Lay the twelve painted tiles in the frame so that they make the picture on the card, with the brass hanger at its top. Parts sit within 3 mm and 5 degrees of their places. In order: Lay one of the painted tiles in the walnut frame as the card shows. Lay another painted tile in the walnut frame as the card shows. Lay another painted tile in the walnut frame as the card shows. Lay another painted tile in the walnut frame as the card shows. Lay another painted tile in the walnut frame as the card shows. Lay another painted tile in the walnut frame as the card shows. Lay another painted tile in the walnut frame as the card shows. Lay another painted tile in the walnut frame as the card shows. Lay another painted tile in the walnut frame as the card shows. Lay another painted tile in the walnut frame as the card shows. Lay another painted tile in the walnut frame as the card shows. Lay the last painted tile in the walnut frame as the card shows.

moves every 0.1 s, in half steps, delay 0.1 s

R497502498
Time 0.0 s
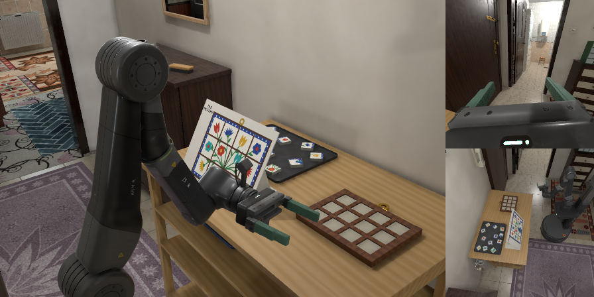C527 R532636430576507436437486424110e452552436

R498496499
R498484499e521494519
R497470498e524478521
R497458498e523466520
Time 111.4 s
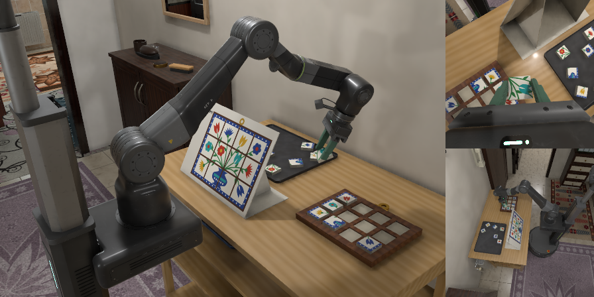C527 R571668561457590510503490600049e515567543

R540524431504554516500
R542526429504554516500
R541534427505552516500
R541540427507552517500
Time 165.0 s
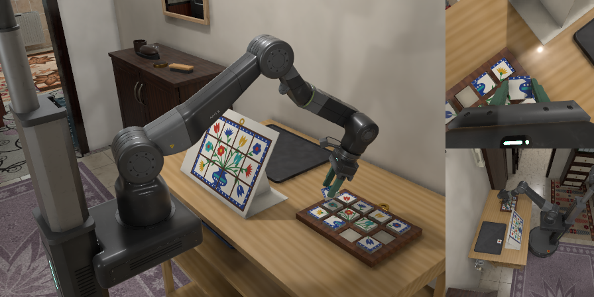C527 R573693544459591498487497599049e524579542

R514510385482448524500
R512514393484454524500
R510516405487462523500
R506520425490472520500
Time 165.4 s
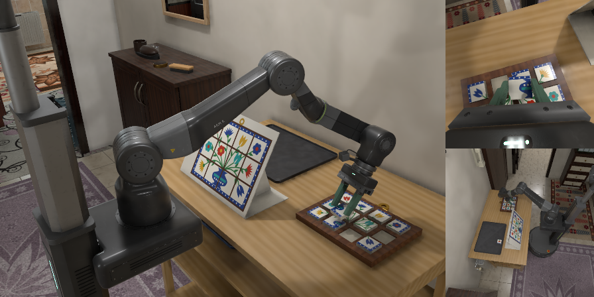C527 R577695521450582472453502588049e530591537

R504522445493480517500
R501520469497488511500
R498516487498494506500
R497508497
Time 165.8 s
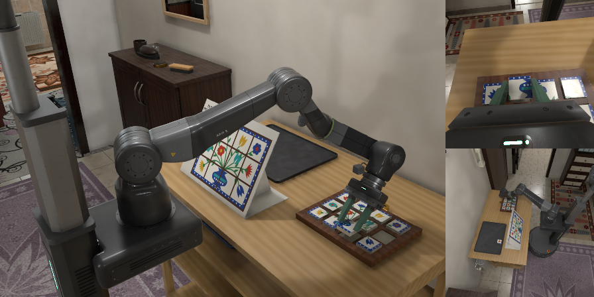C527 R578699510445575462442500582049e534598535

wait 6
R496500501
hold
R496500501
hold
hold
hold
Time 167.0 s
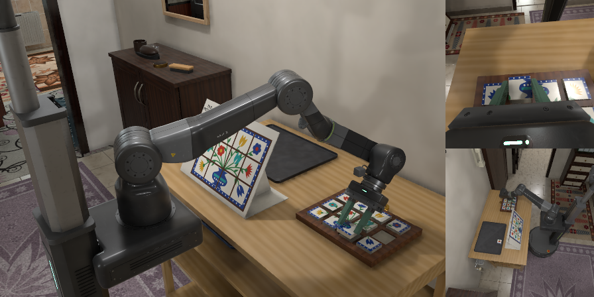C527 R578699510446574461442500581049e534599535

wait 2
R503508503498500499500
R507516504
R505520504
R499518502
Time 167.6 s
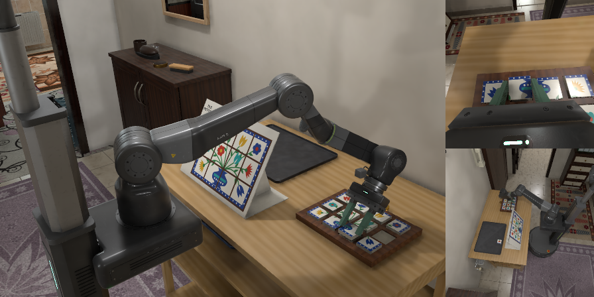C527 R580702511445574461442500581049e534601535

R498514501
R496514501
hold
hold
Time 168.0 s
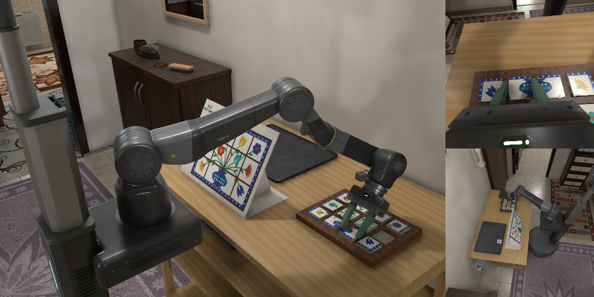C527 R580704511445574461442500581049e535604536

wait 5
R496500501500500500500
hold
hold
hold
R496500501500500500514
R496500501500500500505
hold
hold
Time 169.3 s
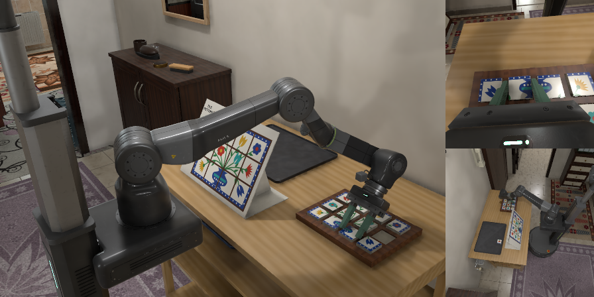C527 R580704511445574461442500581049e535604535

hold
hold
R496498501
R498494501499500498500
R498488501
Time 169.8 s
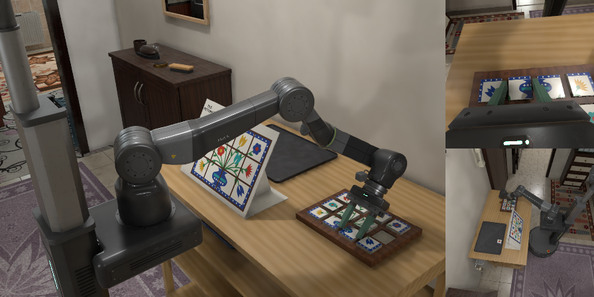C527 R580704511445574461442500581054e535604535

R496476501
R495466511501502498500
R493464538504506493500
R488470567506512487506
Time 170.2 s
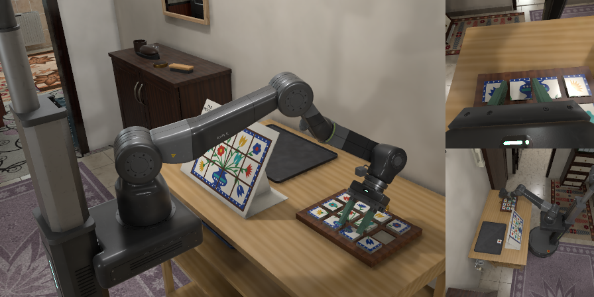C527 R580698512446575462443501582054e533597537

R484476595510518482500
R478484614512522481500
R472488627514526481500
R469492631513528483500
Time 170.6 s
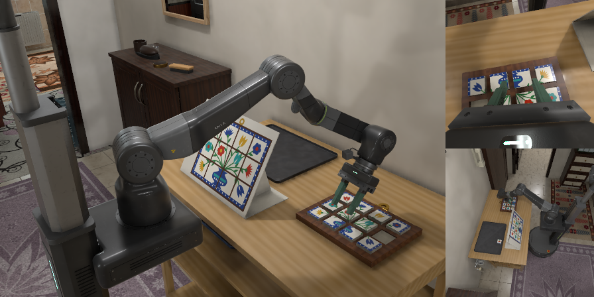C527 R577694530451583473453501588055e528589542

R464494631514530488500
R460496630516530490500
R457496629515532492500
R453496628514534494500
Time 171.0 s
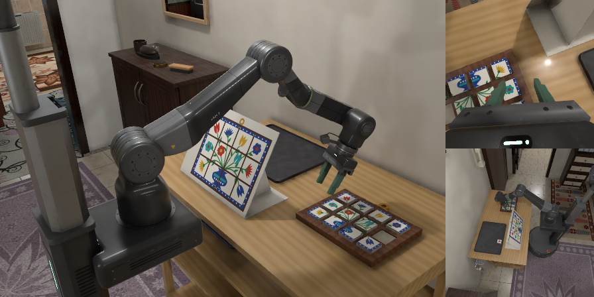C527 R568692561457590494475495597060e519579554

R451498627513534498500
R445500625515534500500
R443500625513536504500
R440500622513538506500
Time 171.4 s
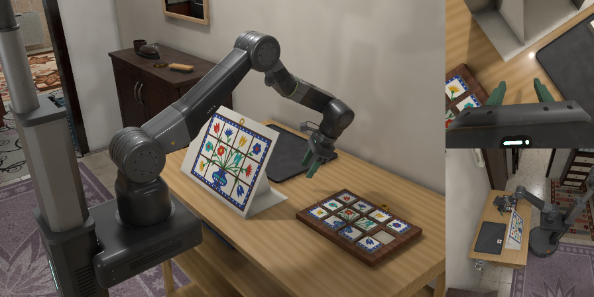C527 R557691588459590513500486599060e511576562

R436502621512538508500
R433502618511538512500
R431504617509540513500
R428506614507540517500
